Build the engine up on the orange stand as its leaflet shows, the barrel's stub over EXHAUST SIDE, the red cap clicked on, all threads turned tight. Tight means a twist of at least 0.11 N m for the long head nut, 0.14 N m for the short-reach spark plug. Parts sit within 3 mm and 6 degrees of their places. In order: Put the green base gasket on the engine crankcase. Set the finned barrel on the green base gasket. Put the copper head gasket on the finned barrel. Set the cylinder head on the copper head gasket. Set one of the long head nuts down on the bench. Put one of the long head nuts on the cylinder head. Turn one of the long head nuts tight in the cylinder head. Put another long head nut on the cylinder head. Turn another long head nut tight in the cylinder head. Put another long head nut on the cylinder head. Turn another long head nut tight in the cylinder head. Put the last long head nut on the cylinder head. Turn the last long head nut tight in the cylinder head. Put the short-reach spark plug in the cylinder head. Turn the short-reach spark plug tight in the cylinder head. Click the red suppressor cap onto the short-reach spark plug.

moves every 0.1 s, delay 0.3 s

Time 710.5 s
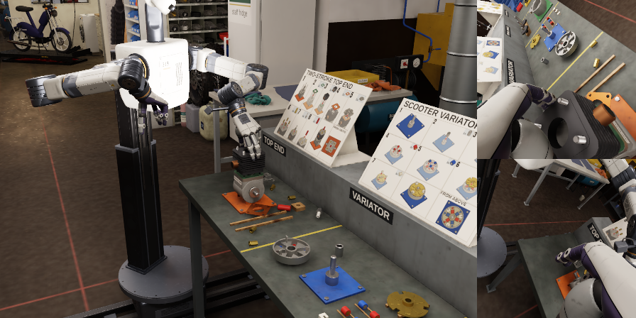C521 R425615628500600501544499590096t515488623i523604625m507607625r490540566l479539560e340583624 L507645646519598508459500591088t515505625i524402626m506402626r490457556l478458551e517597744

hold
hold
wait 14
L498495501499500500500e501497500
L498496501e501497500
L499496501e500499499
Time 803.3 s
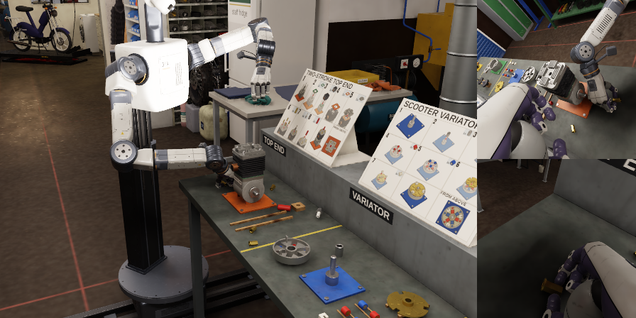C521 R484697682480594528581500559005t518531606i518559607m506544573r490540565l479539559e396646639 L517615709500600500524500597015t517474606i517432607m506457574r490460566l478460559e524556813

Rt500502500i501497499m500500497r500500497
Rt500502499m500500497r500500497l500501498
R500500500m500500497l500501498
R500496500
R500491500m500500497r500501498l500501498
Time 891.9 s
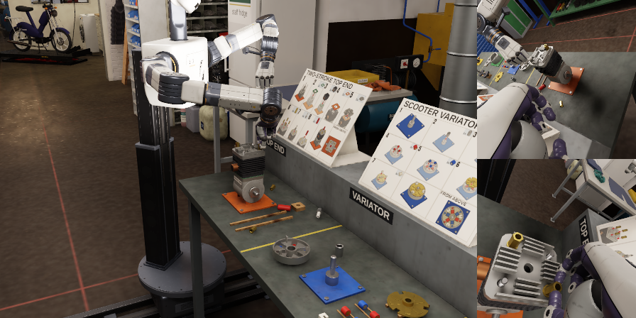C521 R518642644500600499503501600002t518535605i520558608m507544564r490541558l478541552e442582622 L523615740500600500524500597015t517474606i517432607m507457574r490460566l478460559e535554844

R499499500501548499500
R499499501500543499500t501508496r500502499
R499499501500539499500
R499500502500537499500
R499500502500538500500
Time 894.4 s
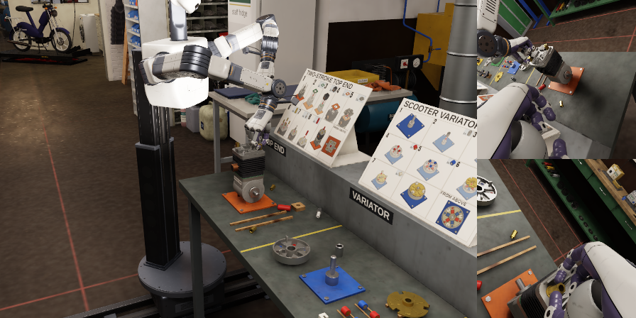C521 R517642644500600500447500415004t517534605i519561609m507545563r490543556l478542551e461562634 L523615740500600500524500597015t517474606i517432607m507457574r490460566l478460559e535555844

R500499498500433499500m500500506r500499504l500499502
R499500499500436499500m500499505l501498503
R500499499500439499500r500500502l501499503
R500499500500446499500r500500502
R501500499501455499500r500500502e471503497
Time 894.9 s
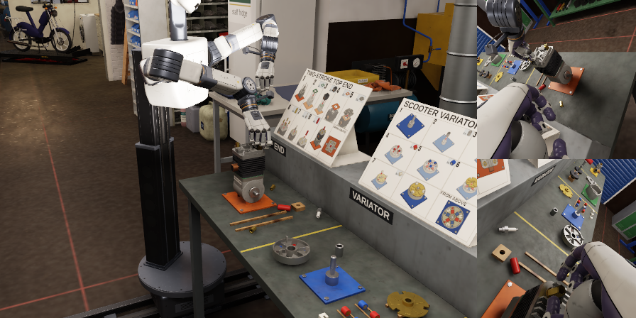C521 R517642643499600500555501416012t518528606i518566608m507544570r490541562l478540556e437565623 L523615740500600500524500597015t517474606i517432607m507457574r490460566l478460559e535555844

R501500499501461499500r500500502l500500501
R502500499501463499500
R501500499501464499500
R501500499500465500500e499515498
R501499500500464499500e501526497
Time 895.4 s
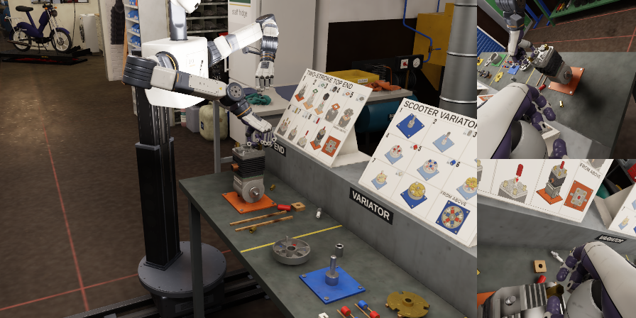C521 R517642643499600499599501486012t518528606i518566608m507543574r490541565l479539559e419568620 L523615740500600500524500597015t517474606i517432607m507457574r490460566l478460559e535554844

R501500500500462500500e507532497
R501500500501457500500e514533498
R501501500500453500500e524532501 Le500499500
R501501501500447500500
R501500501500439500500
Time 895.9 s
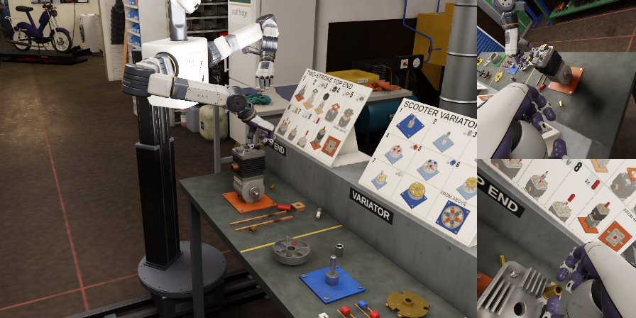C521 R518641643500600499589501545012t518528606i518566608m507543574r490541565l479539559e419576619 L523615740500600500524500597015t517474606i517432607m507457574r490460566l478460559e535555844

R501500502501434500500
R501500502500432500500t500501500i500499500e562501517
R501500502500433500500t500505500i500495500
R501498501499433500500e557492524
R500498501499432501500i501495500
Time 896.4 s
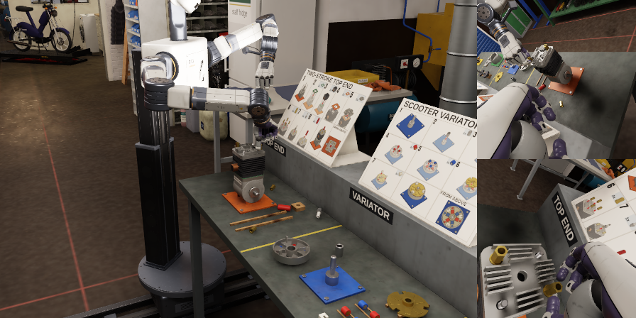C521 R518642643500600500519500598012t518528606i518566608m507543574r490541565l479539559e437587621 L523615740500600500524500597015t517474606i517432607m507457574r490460566l478460559e535554844

R499499501498432500500t500502500i501495500e540480523 Le501497499
R499501500498448501500i500499500e527480517
R500499498498473501500t500502500
Rt500503500i500501499
R500500496498499500500t500503500i500500499
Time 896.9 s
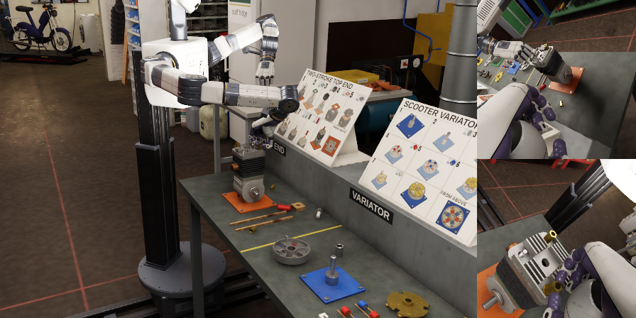C521 R518642645501600502420499560004t518533606i518561608m507543574r490541565l479539559e461584631 L523615740500600500524500597015t517474606i517432607m507457574r490460566l478460559e535554844

Rt500503500
hold
R500500500500505500500t500500499i500497499
R501500500500527500500t501503497i501493497m500500498r500500498l500501498e490502494
R501501499500550500500t501507495i502490495m500500497r500500497l501500497
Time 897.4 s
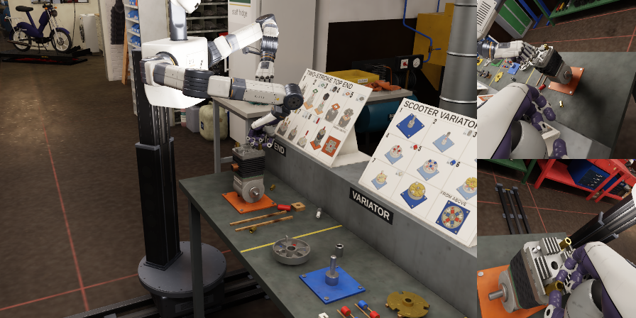C521 R518642644500600500408500539002t517536607i518562608m507543574r490541565l479539559e464580633 L523615740500600500524500597015t517474606i517432607m507457574r490460566l478460559e535554844

R501501498500564500500m500500497l501501497e465503480 Le500500499
R501500498500567499500m500500497r500500497l501501497
R500500498500568499500m500500497r500500497e447498476
R500500499500568499500m500500497l500500498
R500500499501568500500m500500497r500500497l500500498
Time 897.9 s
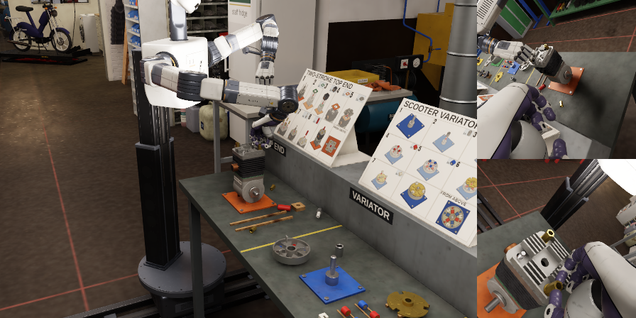C521 R518642644500600500440500580000t518537605i518561607m507543571r490541563l479539557e457582629 L523615740500600500524500597015t517474606i517432607m507457574r490460566l478460559e535554844

R500500499501566499500e441494487
R500499500501560499500m500500497r500501497l500501498
R500499501500552499500e460486496
R500499501500546499500
R500499501500542499500t501509496i501493497m500501498r499501499l500501499
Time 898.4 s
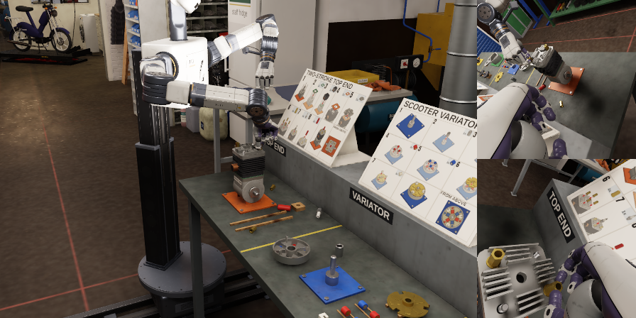C521 R518642643499600500546501589001t518536605i518560607m507543567r490541559l479540553e431580620 L523615740500600500524500597015t517474606i517432607m507457574r490460566l478460559e535555844

R500499502500539499500
R500500502500537500500
R501500502500538500500
R501500502500539501500
R501500502499541500500
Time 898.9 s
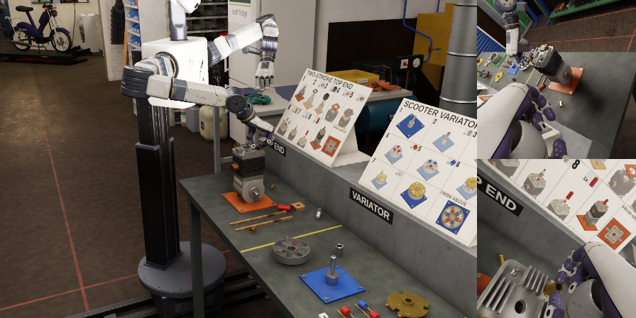C521 R517642642500600500595500531002t517535606i518559607m507544563r490542557l478541551e417575619 L523615740500600500524500597015t517474606i517432607m507457574r490460566l478460559e535554844

R502500502499544500500
R502500502499550500500
R502500502499555501500
R502500502499561501500e558495510
R503500502499565501500
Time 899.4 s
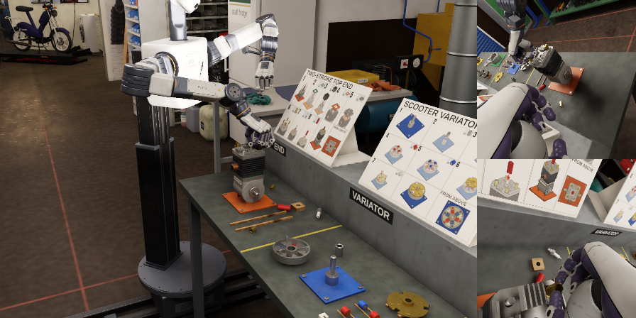C521 R517642643500600501594500466002t517535606i518559608m507544563r490542557l478542551e419574619 L522615740500600500524500597015t517474606i517432607m507457574r490460566l478460559e535554844

R503500502499567501500
R503500502499567501500e561503522
R503500502500567502500e555491525
R503500501500567502500e551479529
R503500501500568502500e544475530
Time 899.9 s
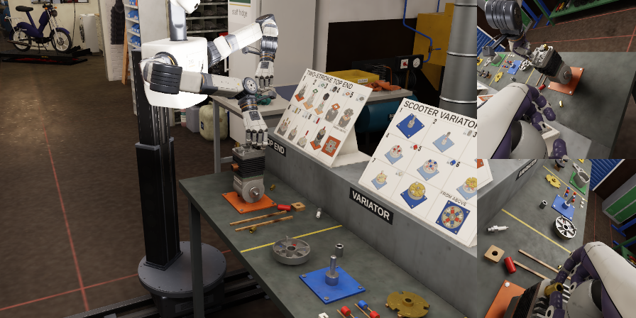C521 R516642643501600501521501402002t516535606i518559608m507544563r490542557l478542551e443574623 L522615740500600500524500597015t517474606i517432607m507457574r490460566l478460559e535555844

R504499501500560502500t502507497i501494497r500501499e533479526
R503499500500519501500t500502499i500498499e515484514
R502499498500471500500t500498500i500501500r500499500
R500499498500440500500t500495501i500502500r500499500e478483490
R499499499500433501500t500494501i500504500
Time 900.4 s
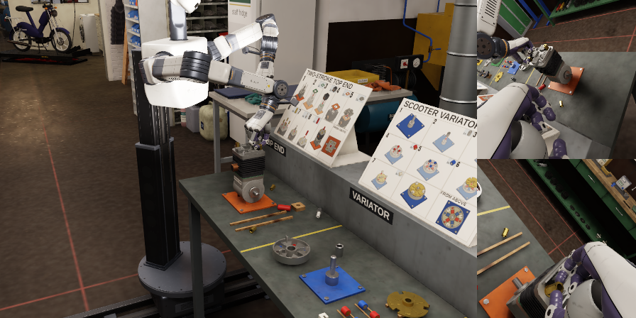C521 R517642644500600500423500436001t517536606i518560608m507544563r490542556l478542551e464566635 L523615741500600500524500597015t517474606i517432607m507457574r490460566l478460559e535554844

R499500500500433501500t500495501
R500500500500433500500m500499504r500499502l500499503e449505474
R500500499500432500500t501498500m500500506r500499506e439517471
R500500498500433499500m499501507l501497504
R499500498500436499500m499500506l501499505
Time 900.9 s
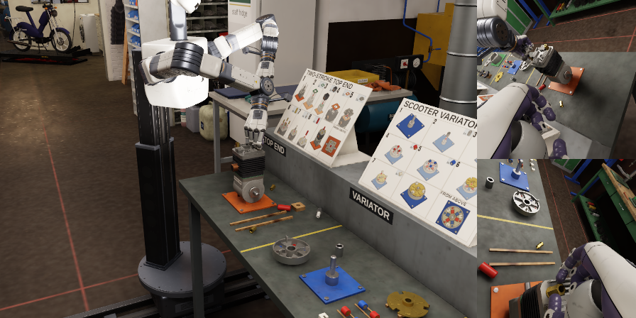C521 R517642644500600500490500400009t516531606i518565608m507544563r490542556l478542551e454560631 L523615740500600500524500597015t517474606i517432607m507457574r490460566l478460559e535554844

R500500499500439499500t500499500m500499505r500500502
R500500499500447499500r500500502
R501500499500455499500m500500502r500500502l500500502e471503497
R501500498501461500500r500500502
R502500499501463500500r500500502
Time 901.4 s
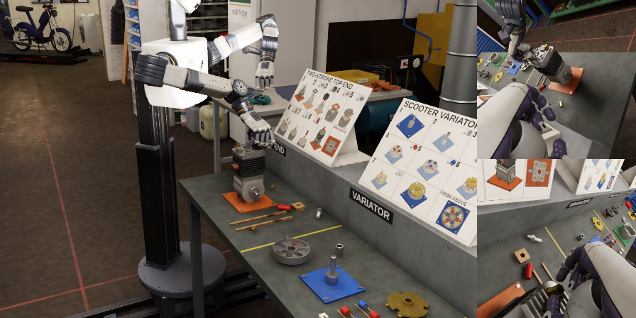C521 R517642643499600500584501445011t517529606i518565608m506544572r490541563l479539557e426567620 L522615740500600500524500597015t517474606i517432607m507457574r490460566l478460559e535555844

R502500498501465500500
R501500499500466499500e499515498
R501500499500466499500e501523497
R500500500500463500500e505528497
R501499500500458500500e513530498
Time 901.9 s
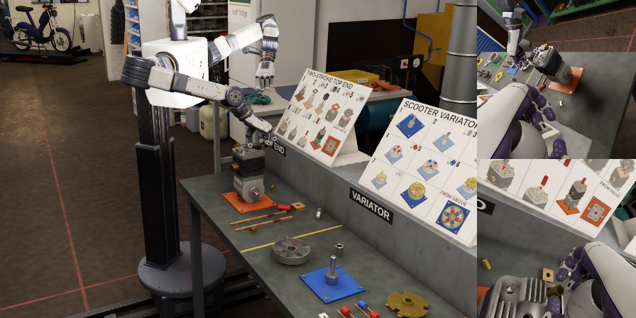C521 R518642643499600500599501511011t517528606i518565608m506544574r490540566l478539559e418568620 L523615740500600500524500597015t517474606i517432607m507457574r490460566l478460559e535554844

R501500501500453500500e523530500 Le500500501
R501501501501447500500
R501501501500440500500
R501500501500435500500
R501500502500433500500e563503517
